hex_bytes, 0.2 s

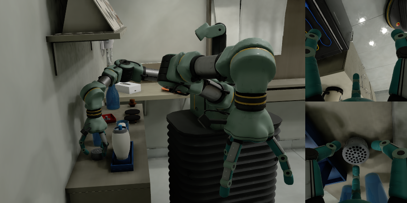R -248 511 1105, 0 100 0, -69 0 72, 70, tips 0 -43 146, 38 21 146, -38 22 147. L 186 323 551, 0 100 0, -24 0 97, 142, tips 0 82 147, 71 -41 147, -71 -41 147. Base. Camera 545, -1 27 96, 100 4 0

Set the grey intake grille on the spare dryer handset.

7FD8048508008008009088008278007EB7F78008137F3800800800800800800800000800800800800800800800800800800800800
